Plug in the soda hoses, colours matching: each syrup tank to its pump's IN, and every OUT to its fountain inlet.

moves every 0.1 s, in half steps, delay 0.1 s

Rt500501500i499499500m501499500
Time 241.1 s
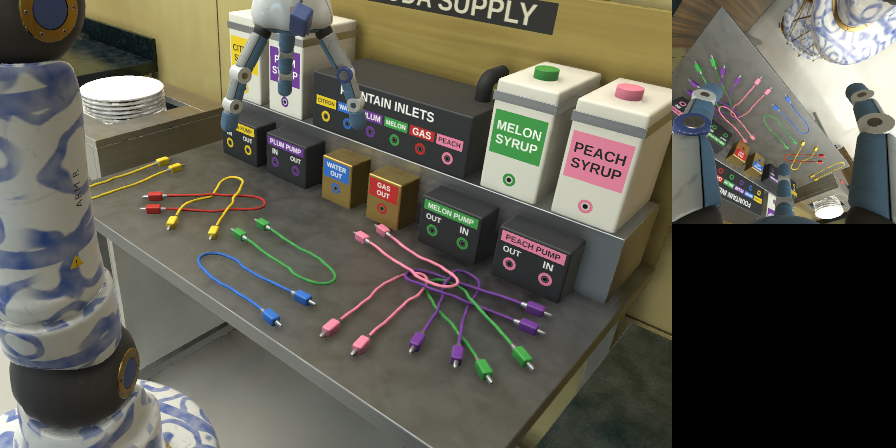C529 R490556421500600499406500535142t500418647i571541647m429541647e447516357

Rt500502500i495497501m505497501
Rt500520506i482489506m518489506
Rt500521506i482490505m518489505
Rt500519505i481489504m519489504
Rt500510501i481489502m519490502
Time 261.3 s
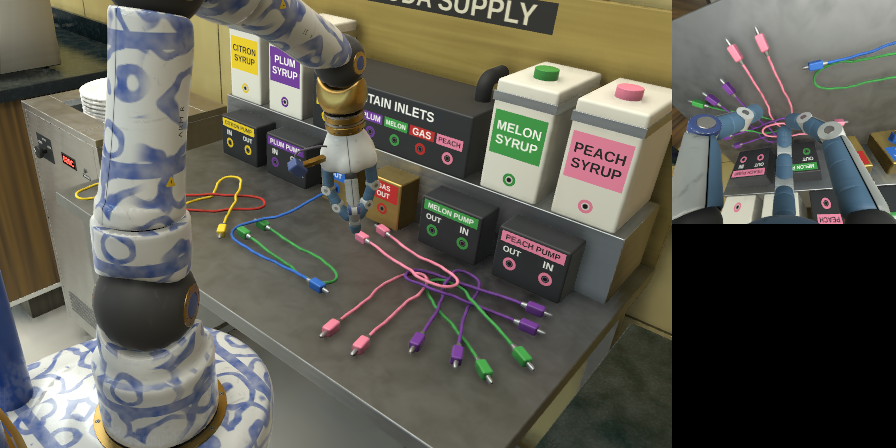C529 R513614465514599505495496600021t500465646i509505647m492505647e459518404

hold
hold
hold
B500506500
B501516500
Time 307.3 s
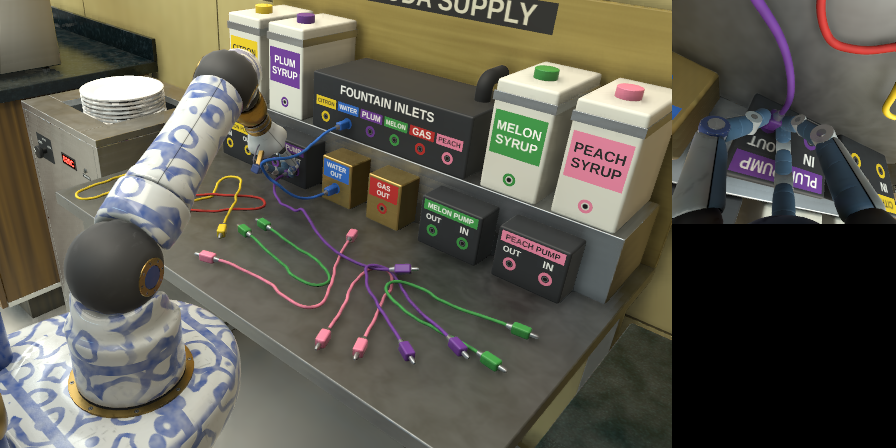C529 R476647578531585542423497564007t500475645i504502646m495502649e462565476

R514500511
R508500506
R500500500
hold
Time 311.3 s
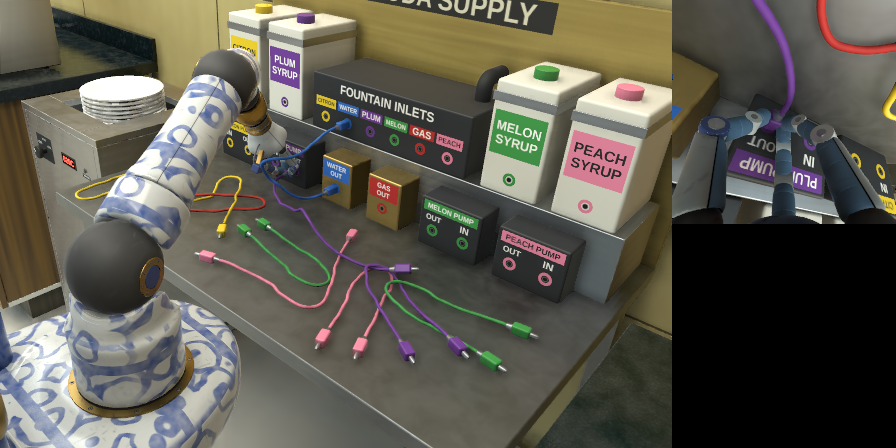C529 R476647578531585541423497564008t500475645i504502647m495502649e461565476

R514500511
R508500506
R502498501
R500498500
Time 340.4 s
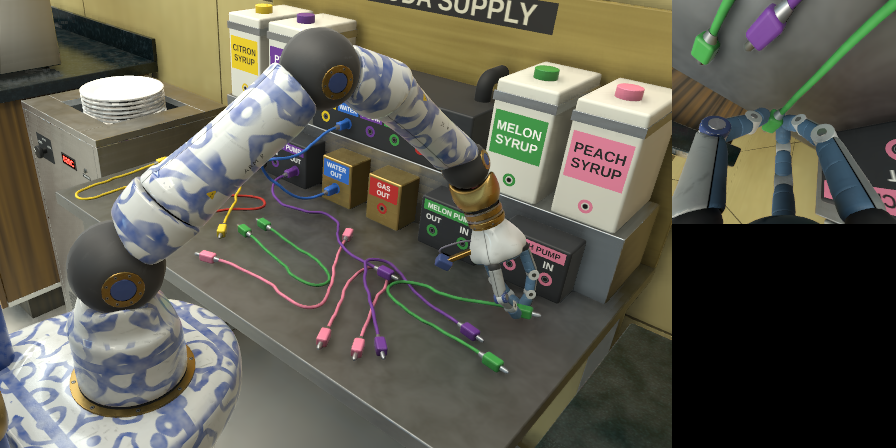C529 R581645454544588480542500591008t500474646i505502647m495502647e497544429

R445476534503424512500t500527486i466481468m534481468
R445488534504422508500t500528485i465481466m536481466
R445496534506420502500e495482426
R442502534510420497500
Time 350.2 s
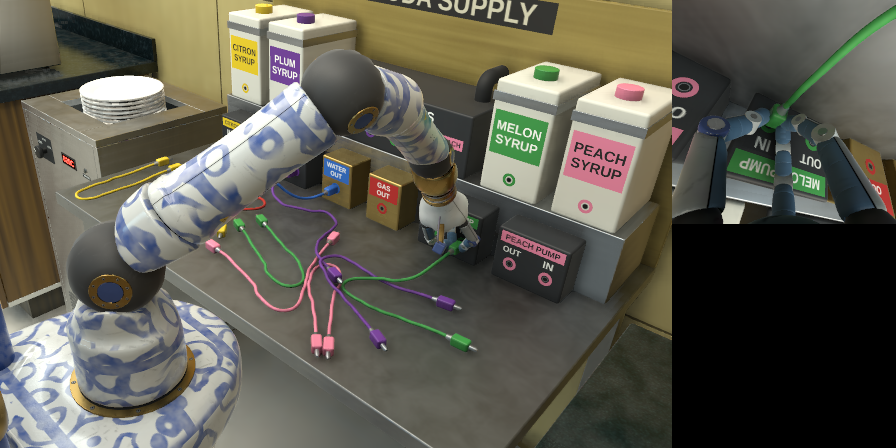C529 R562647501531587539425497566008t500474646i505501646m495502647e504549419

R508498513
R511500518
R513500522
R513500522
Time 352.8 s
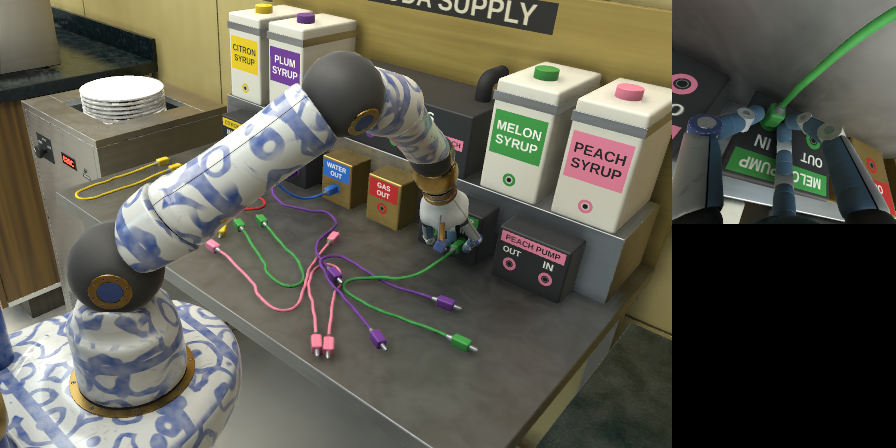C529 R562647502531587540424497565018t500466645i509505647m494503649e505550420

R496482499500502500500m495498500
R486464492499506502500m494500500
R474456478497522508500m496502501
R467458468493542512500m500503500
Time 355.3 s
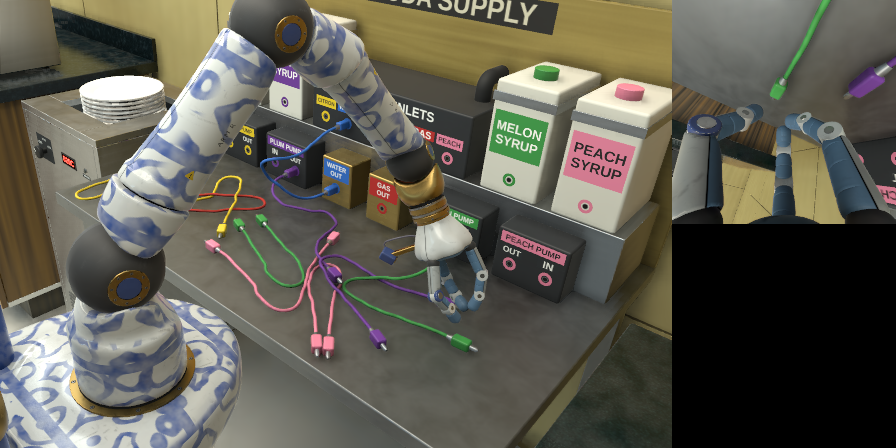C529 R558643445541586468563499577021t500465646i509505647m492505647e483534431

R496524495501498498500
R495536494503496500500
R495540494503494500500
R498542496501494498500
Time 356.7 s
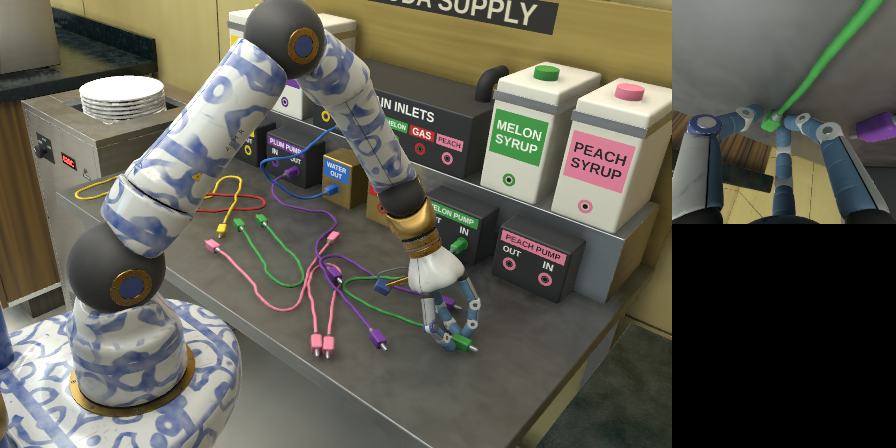C529 R557656444543586471560497580018t500466646i507504647m492504647e487538436

Rt500504501
Rt500504500
Rt500504500
R500496503t500505500
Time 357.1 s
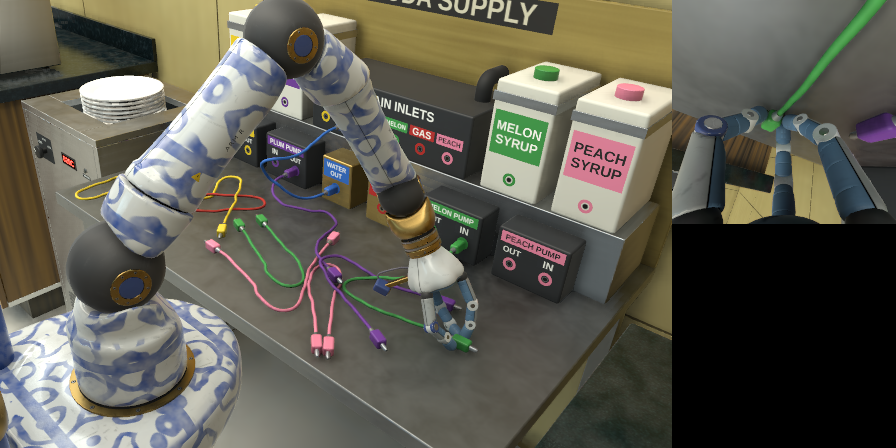C529 R557656444543586471560497580013t500470647i506503647m493503648e486538435

R501480506t500506498i491495495m510495494
R503462510502496501500t500515494i479488485m522488484
R506448522501478506500t500520491i473485478m528484477
R511442533500460513500
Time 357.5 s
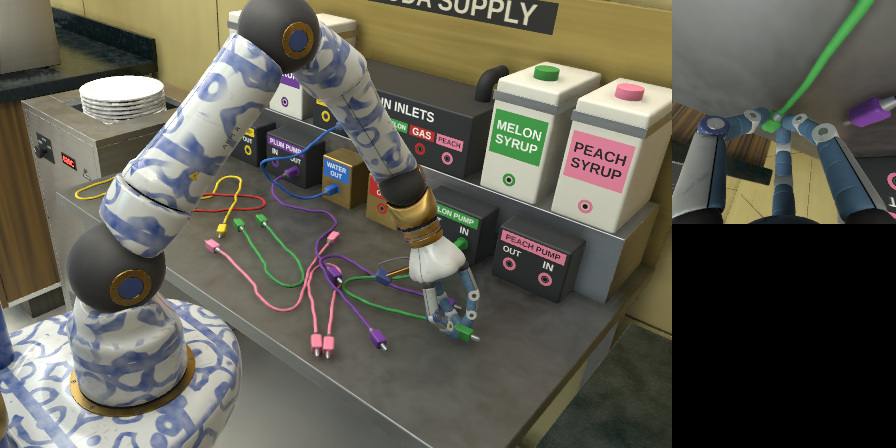C529 R557650446543586473558497582010t500473646i505502647m495502647e485536434

R511442538502446517500t500521490i472485477m529485476
R512448541504436515500t500523489i470484474m531483473e502480434
R511454543504432511500t500526487i467482470m534482469
R509458544506430509500t500527487i466482468m535481467
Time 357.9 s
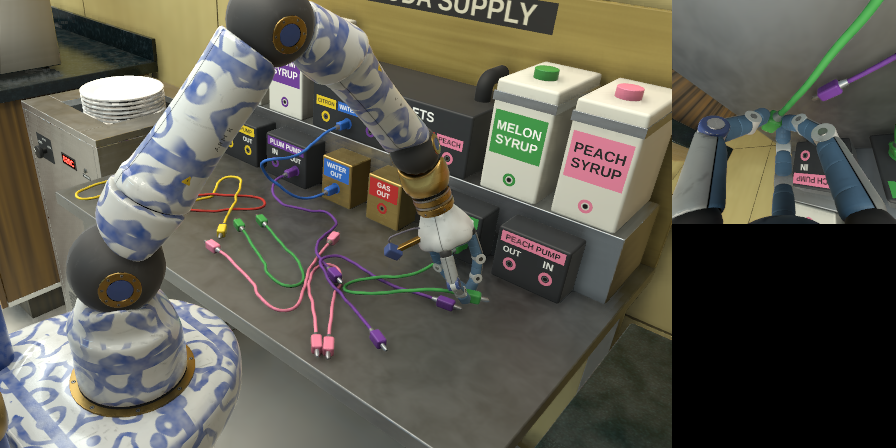C529 R559639455541591492520500598008t500474646i505502647m495502647e484531422

R508460543506428505500
R506464542507428500500
R507464545508430493500
R506464549509432492500
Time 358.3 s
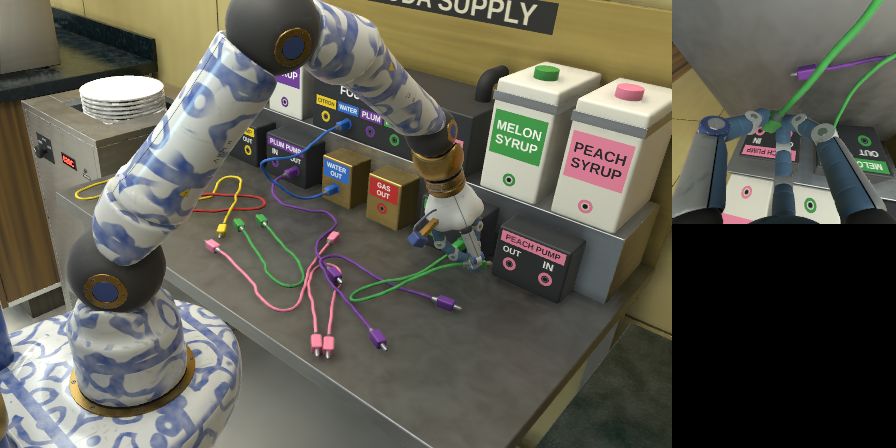C529 R561631465537592516468496595008t500474646i505501647m495502647e486530411

R507462555510434487500
R512462564509438484500
R523462579507458488500
R535466591504480495500
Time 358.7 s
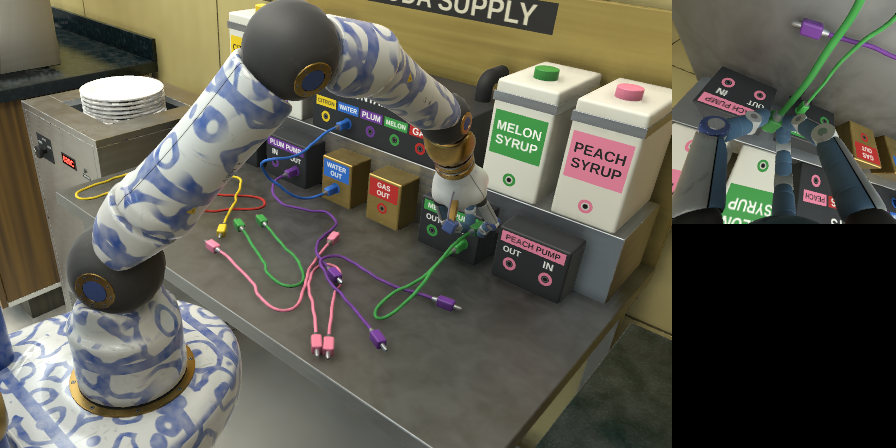C529 R563623479533587538429496571008t500474646i505501647m495502647e491534401

R541478585
R544490568
R535496543
R523498527
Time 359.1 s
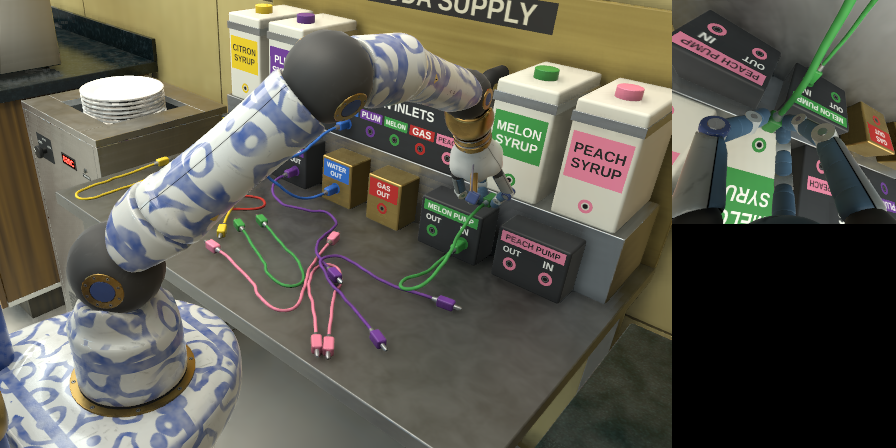C529 R572619495531586540426496567008t500474646i505501647m495502647e500542410

R510498510
Rt500521490i471485476m529484475
R500500500501500498500t500519492i474486480m527486479
Ri474486479
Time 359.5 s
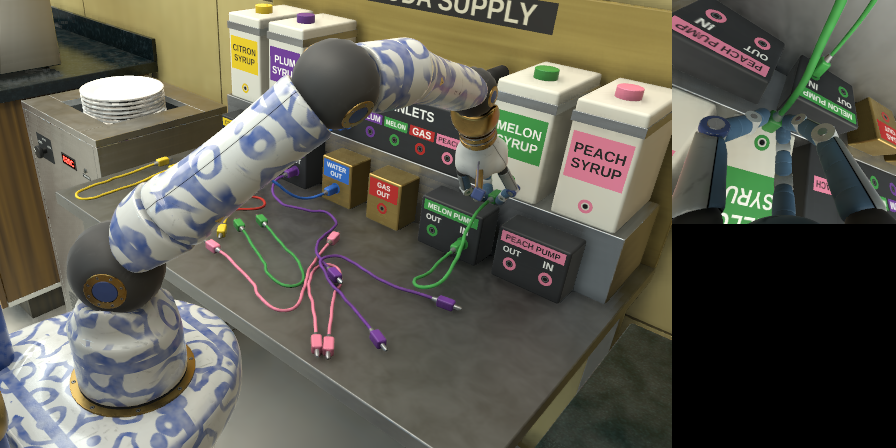C529 R574619498532586540426496567008t500474646i505502647m495502647e502545413

Rt500519492
hold
hold
hold
R503486512496498505500
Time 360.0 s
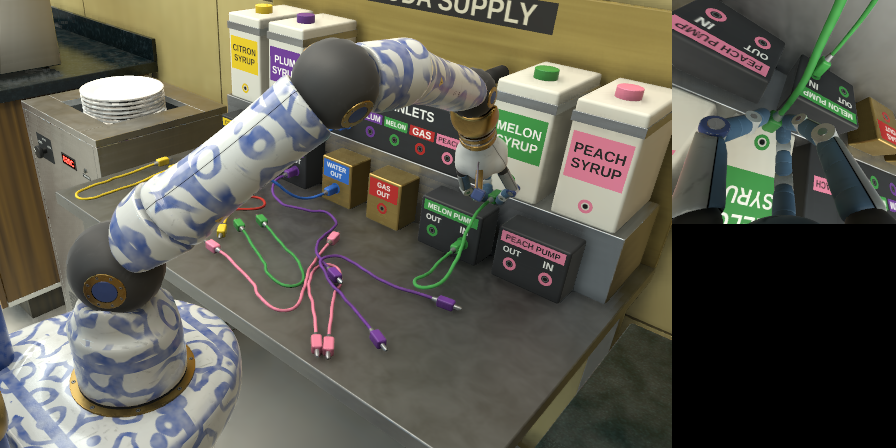C529 R574619498532586540426497567009t500474646i505502647m495502647e502545413

R507476525492494507500
R511484526494496505500
R513494520
R514498515
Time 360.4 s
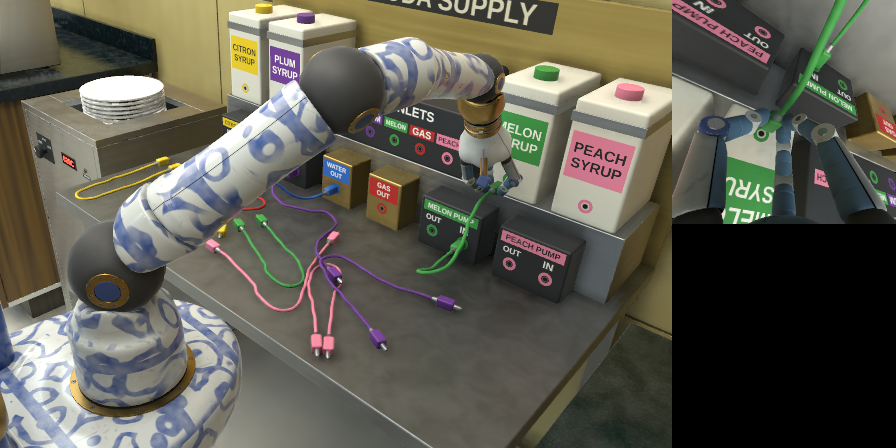C529 R575616502528588538424496565009t500474646i505502647m495502647e504548417

R512498514
R510500513
R510500513
R509500514
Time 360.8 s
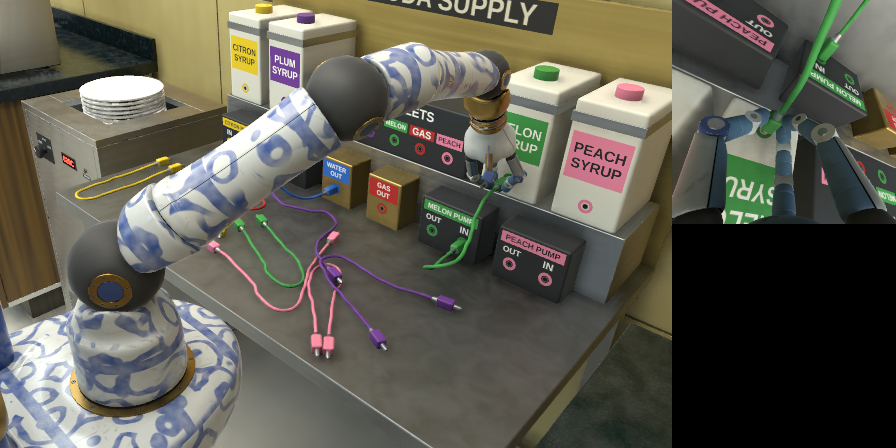C529 R578615505528588538424496565009t500474646i505502647m496502647e506552421

R511498518t500520491i472486477m527485477
R517500525t500523489i468484473m529483473
R522500531t500526487i465483468m531482469
R515502526t500527486i463482466m531481468
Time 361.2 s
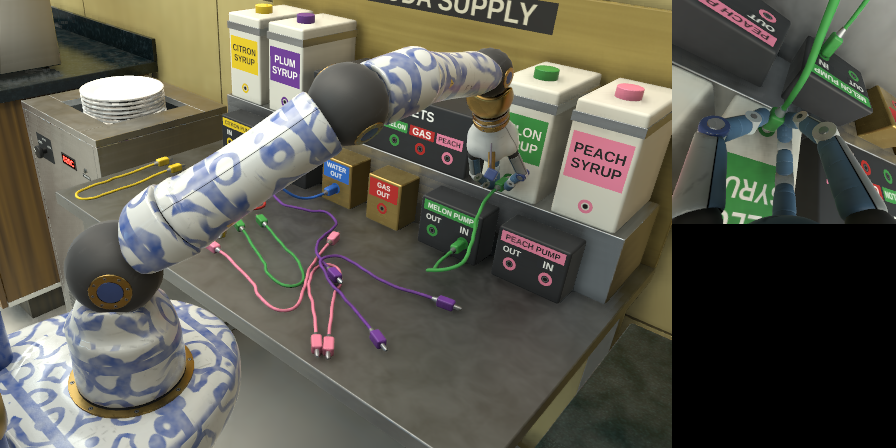C529 R579615507528589537425496566009t500474646i508501648m499502646e507554424

R509498519
hold
R504502511
R499502502
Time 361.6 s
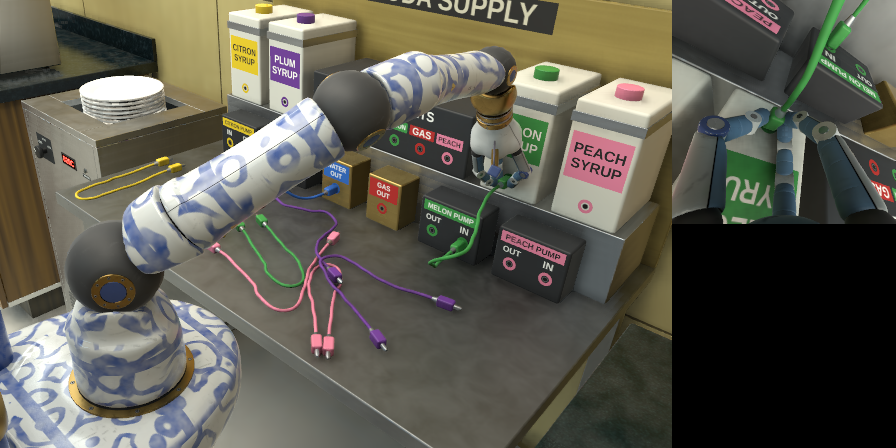C529 R581615509528589536425497566008t500474645i508501647m499501646e507557427

R495500494e503492475
R495500494e503496480
R496500495e500498490
hold
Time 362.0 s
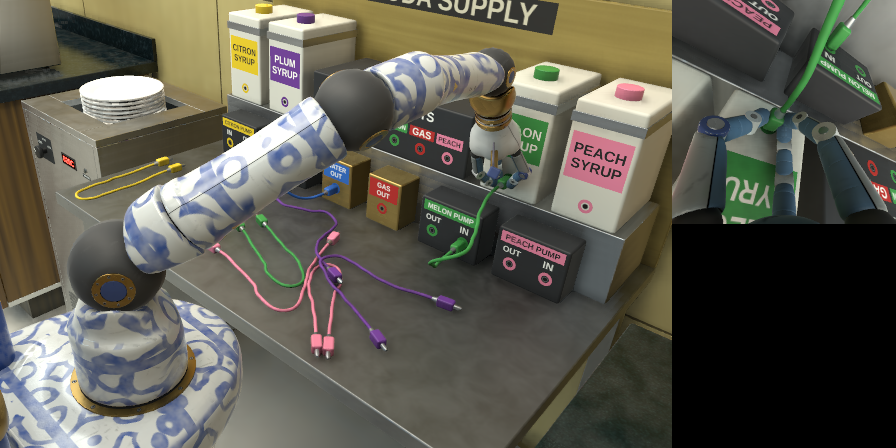C529 R581616508528588537424497565008t500474645i508501647m498501646e508556425

hold
hold
R502498504
R507498508
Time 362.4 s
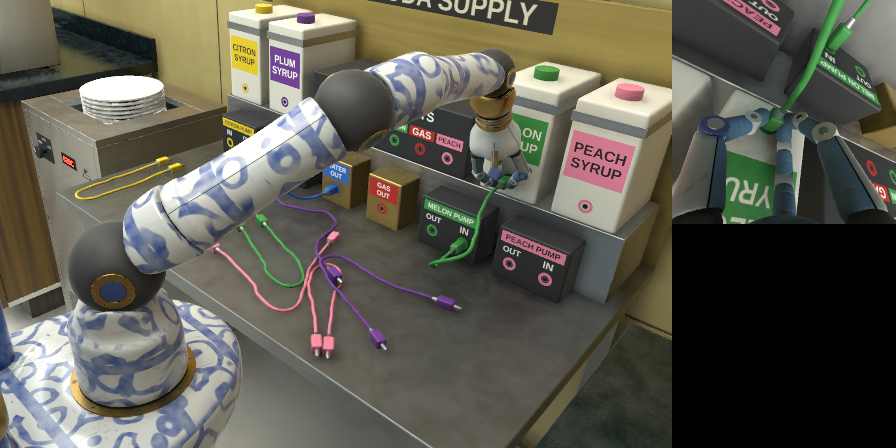C529 R581616508528588538424497565008t500474645i508501647m498501646e508556425

R508498509
R507500508
R502500504
R498500499
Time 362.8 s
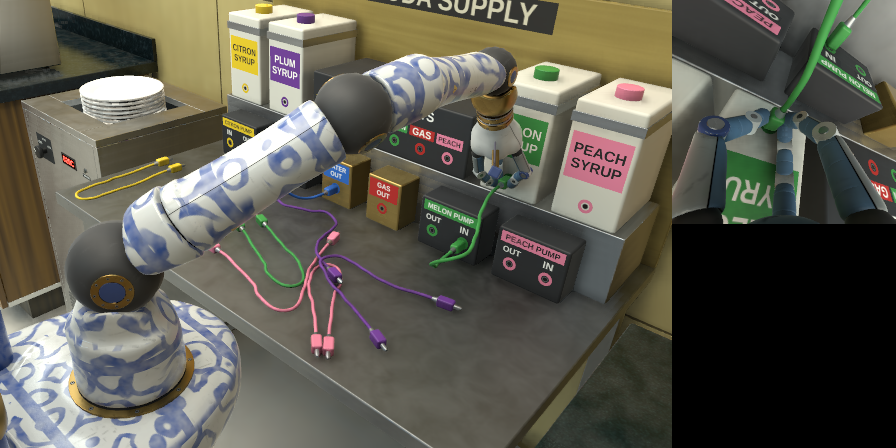C529 R581615509528589537425496566008t500474645i508501647m499502646e508558426

R498500499
R498500499
Rt500524488i466484470m529483472
Rt500523489i467484472m528483473
Rt500501498i486495491m509494492
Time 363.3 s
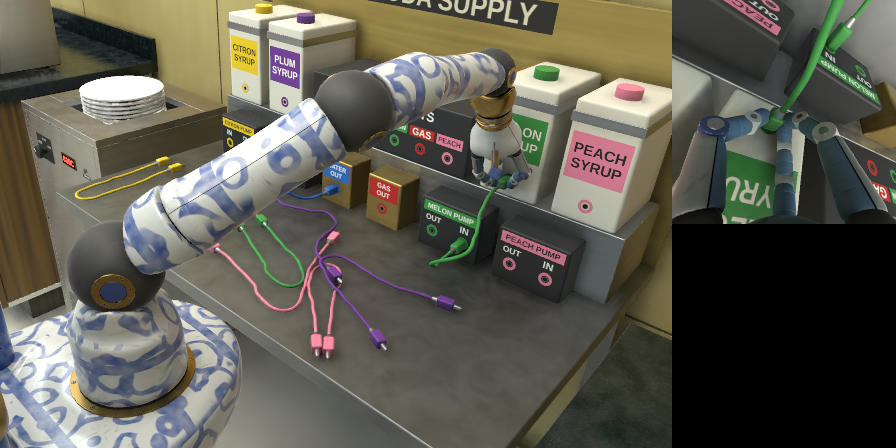C529 R581615508528588537424497565008t500474645i508501647m498502646e508557425

R500500500t500484499i501504499m493503500
hold
Rt500483499
Rt500498501m497502501
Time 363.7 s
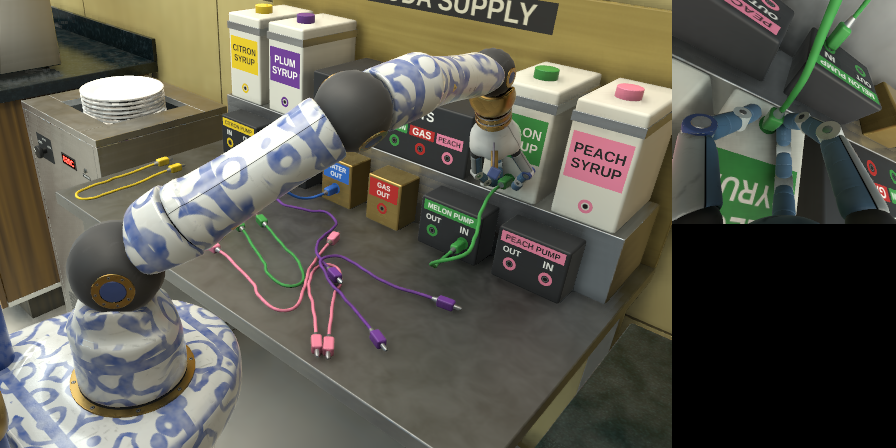C529 R581616508528588538424497565022t500460645i509504646m494504646e508557425

Rt500505501m496502502
Rt500509501m494502502
Rt500506501m493503503
Rm492502503
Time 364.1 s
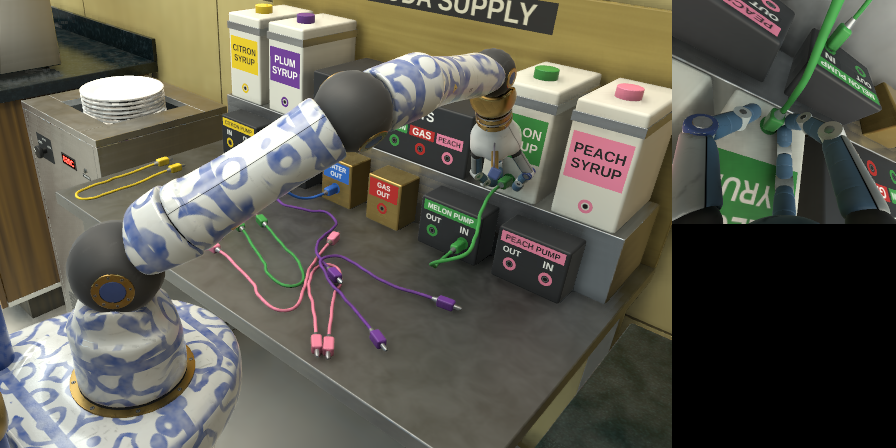C529 R581616508528588538424497565021t500464645i509505646m493505646e508557425

Rm491502503
Rt500501500
Rm491501503
Rm492500503
R499496502m492500502
R493482500m493499501
R483464492500502503500m494499501
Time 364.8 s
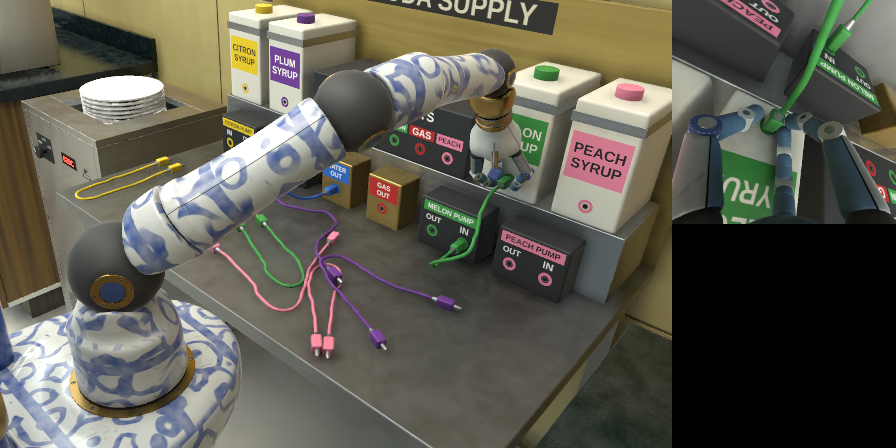C529 R581615508528588538424497565021t500466646i509505646m490505648e508556425

R469452475498514509500m497500500
R456452455498528516500m503500499
R445464444497542520500t500499500m505501498
R435482440495550524500m505500499
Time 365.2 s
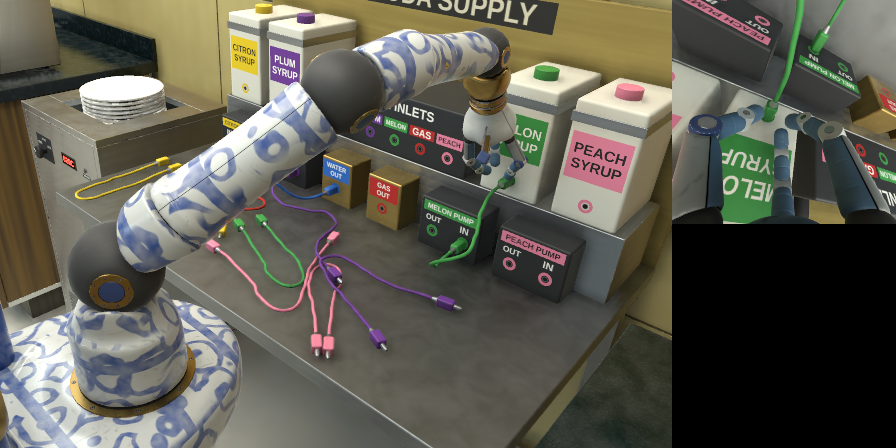C529 R575607503527590534432493573023t500466646i509505646m486504648e503548421

R432496444494556525500
R429502452492558524500m502500500
R428508456491558523500
R427512458490560520500
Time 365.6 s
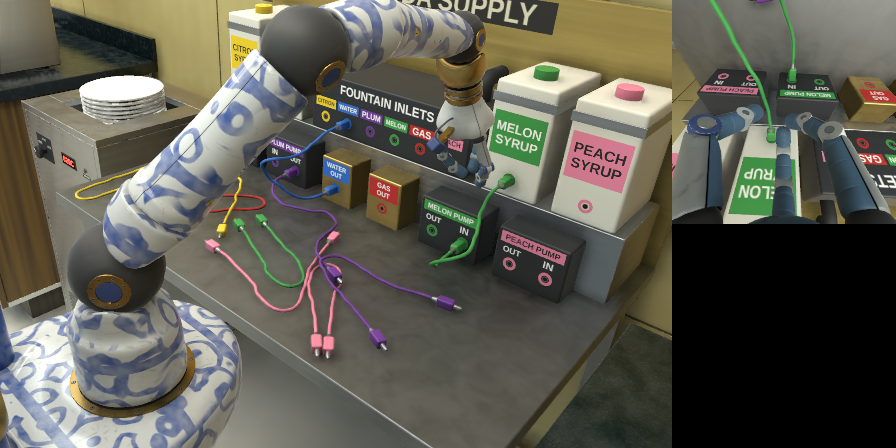C529 R561605491523595521467487594021t500465646i509505646m491505647e492536417

R423516456490560517500
R421520456489556514500
R416528455490548513500
R413538453491538508500
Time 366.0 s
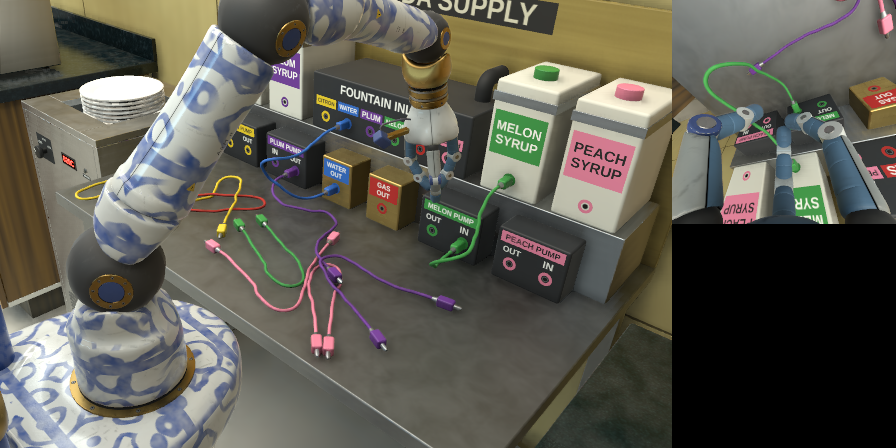C529 R544608481518598506510492599021t500465646i509505646m491505647e481529417

R411550452494522505500
R416562455e454476481
R435566464e474486485
R455562474
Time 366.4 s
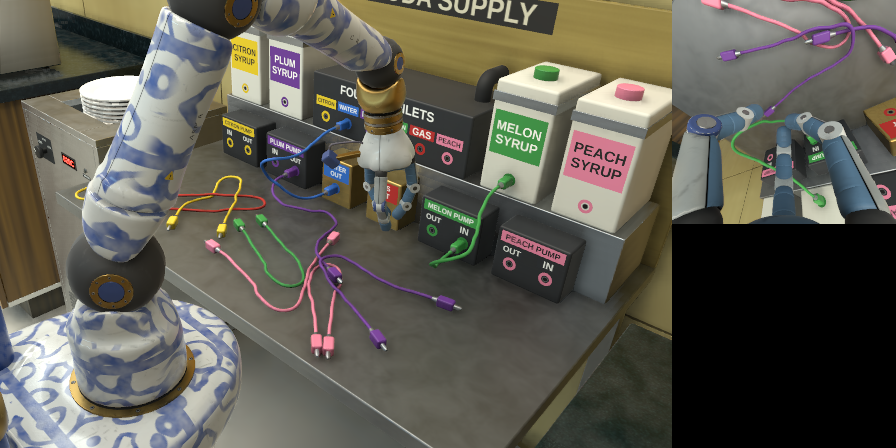C529 R526619471515599500528496596021t500465646i509505646m491505647e470522414

R472548484
R484530491
R492514497
hold
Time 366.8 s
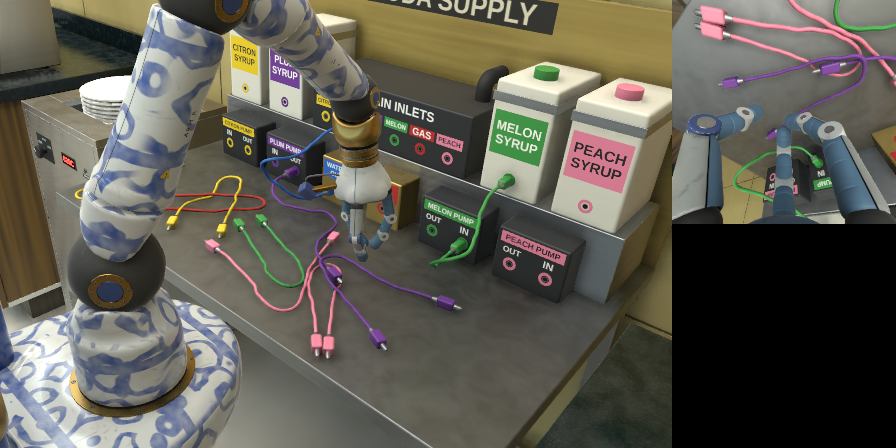C529 R519629467514599500528496596021t500465646i509505646m491505647e468522413

hold
hold
R505500479
R512502457500502500500
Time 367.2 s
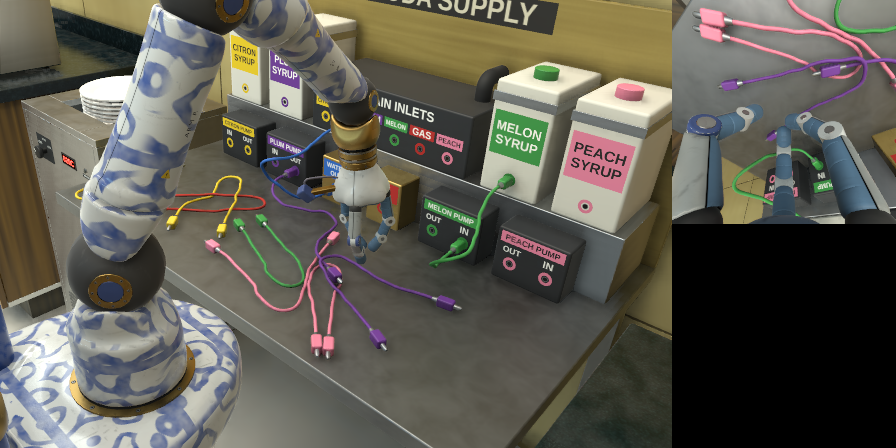C529 R518630466514599499528497596021t500465646i509505646m491505647e468522413

R526504432497512498500
R539508417492522497500
R552508409488530493500
R562508406486536492500
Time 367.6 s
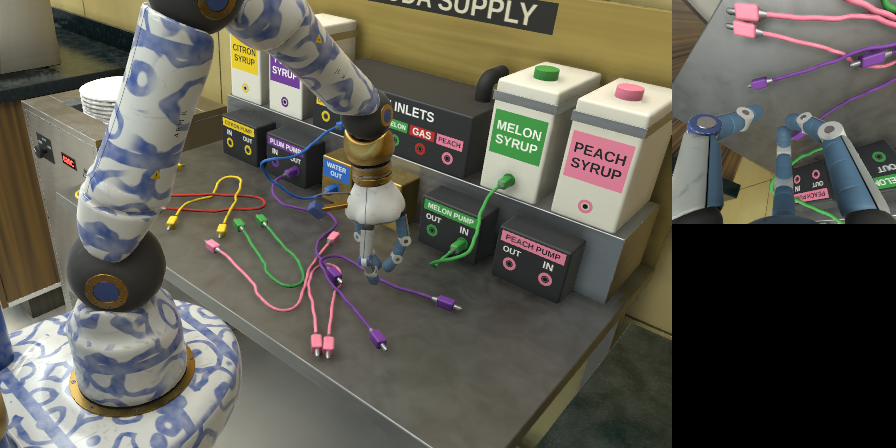C529 R525631451515599495539499592021t500465646i509505646m491505647e466521410

R567510410483542490500
R570510412482544487500
R572510416482544484500
R573510415483546482500
